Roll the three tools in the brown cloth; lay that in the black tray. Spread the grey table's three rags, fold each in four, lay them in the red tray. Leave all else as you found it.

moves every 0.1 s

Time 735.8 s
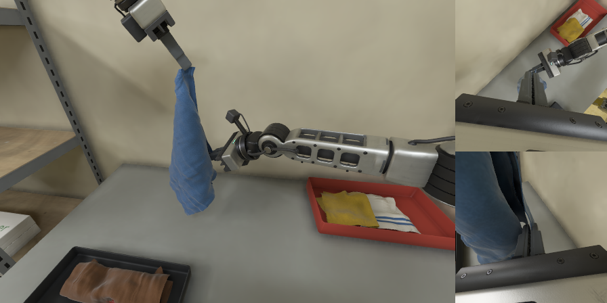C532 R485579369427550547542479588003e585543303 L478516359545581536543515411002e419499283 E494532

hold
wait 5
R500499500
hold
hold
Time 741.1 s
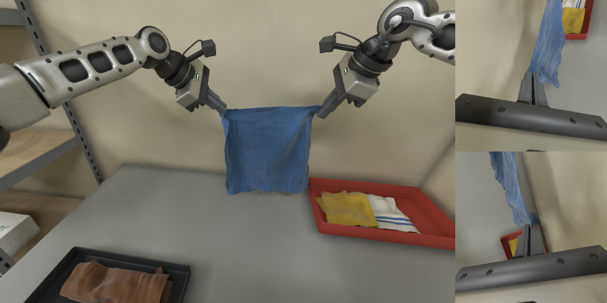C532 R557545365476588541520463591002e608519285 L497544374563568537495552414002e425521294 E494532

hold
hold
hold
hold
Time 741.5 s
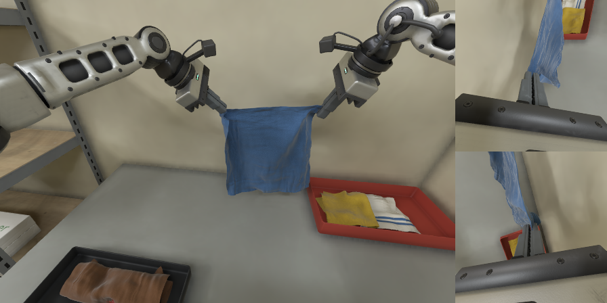C532 R557545365476588541520463591002e608519285 L497544374563568537495552414002e425521294 E494532

hold
hold
hold
hold
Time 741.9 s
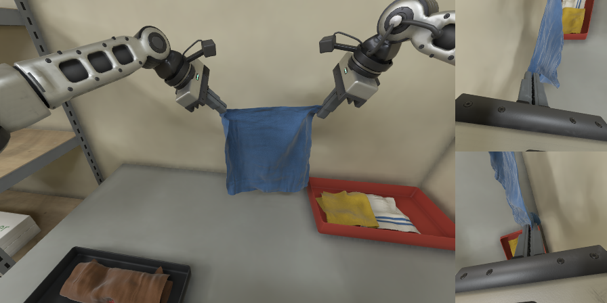C532 R557545365476588541520463591002e608519285 L497544374563568537495552414002e425521294 E494532

hold
hold
hold
hold
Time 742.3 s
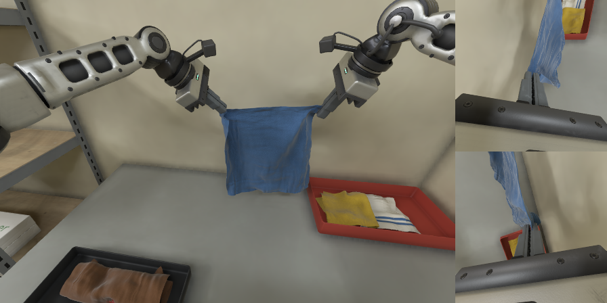C532 R557545365476588541520463591002e608519285 L497544374563568537495552414002e425521294 E494532

hold
hold
R501504505501500499500 L497505505501499502500
R501508511 L498509511503499503500
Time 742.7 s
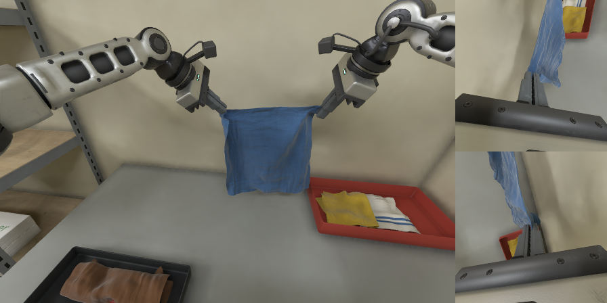C532 R557545367477588542520462591002e608519286 L497545375562568538495553415002e425522294 E494532

R501512515502501498500 L499512516503499504500
R501513517503501498500 L500513518504500505500
R501514519504501498500 L501514519505500505500
R501515520504501498500 L501515519505499505500
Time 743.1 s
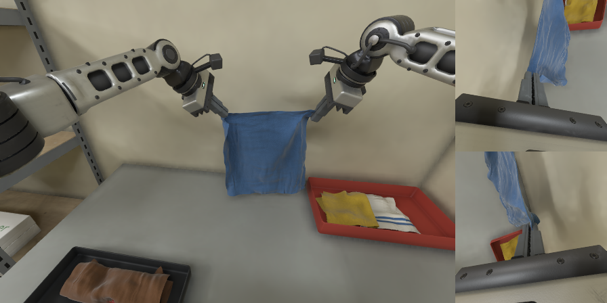C532 R558551374480587545520458589002e605521289 L498551383559569542491557418002e432524296 E494532

R500516518504501497500 L500516518504500505500
R500516516503501497500 L500515516505501505500
R500516512502501498500 L501515512504501504500
R500515508502501498500 L501514508504502504500
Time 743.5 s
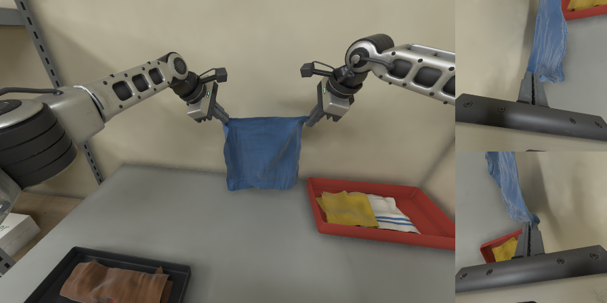C532 R558557380484586549520455587002e602523291 L499558389555570545486561422002e441527297 E494532

R499514501501500499500 L500513501503503504500
R498513494499500499500 L498512494503505504500
R498512487497500499500 L497512487502506504500
R497512482496500499500 L497511482502507504500e475500498
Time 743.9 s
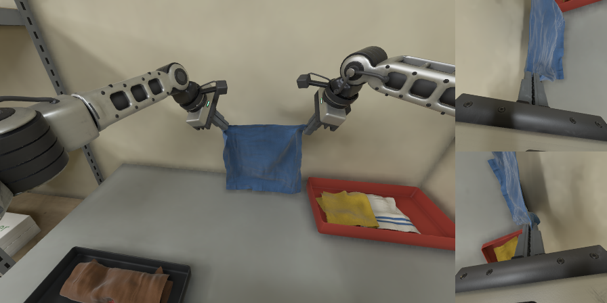C532 R557563377485587547519456588002e603525291 L498563385554572544477563426002e437530297 E494532

R497512478495500500500 L497512478502508505500e474497496
R496512476495499500500e509499491 L496512476501509505500
R496513476496499500500 L496513476501510505500
R496513477496500500500 L496513477501510505500
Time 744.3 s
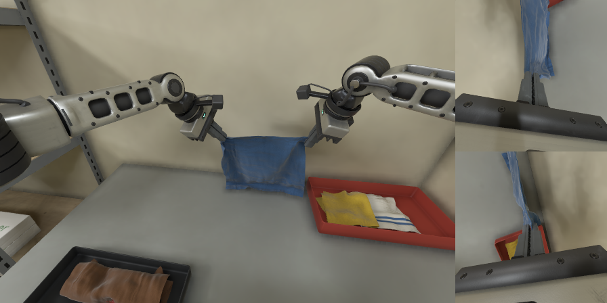C532 R555568367485590541518461590002e607525288 L496568376554575539463563432002e427529295 E494532

R497516478496500499500 L497516478502509505500
R497516479497500499500 L497517479502509505500
R497518480497500499500 L497518480502509505500
R496519480497500499500 L497518480503509505500
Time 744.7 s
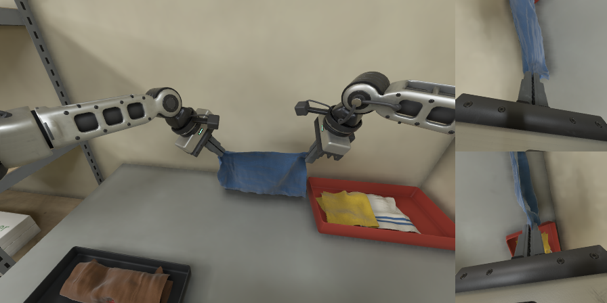C532 R554575358487592537518465592002e610527285 L495575367553577534450562439002e420531293 E494532

R496520480 L497520480503509505500
R496520480498499500500 L497521480503509505500
R497521479497500500500 L497522480503510505500
R497522479497500499500 L497522479503510505500
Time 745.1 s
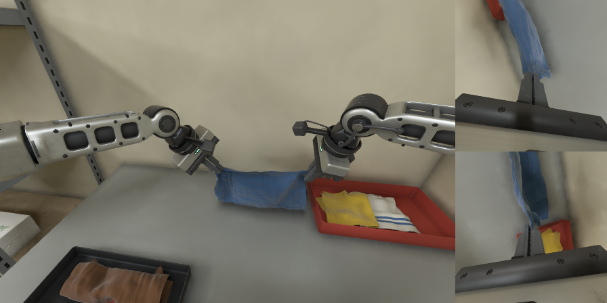C532 R553584349487593534518468593002e613530282 L494584358552580531437560450002e414534291 E494532

R497522480498500499500 L496522479502510505500
R497523480498500499500 L496522479502509505500
R497522480498500499500 L497522480503510504500e492503496
R497522479498500499500 L497522480503510504500e492503496
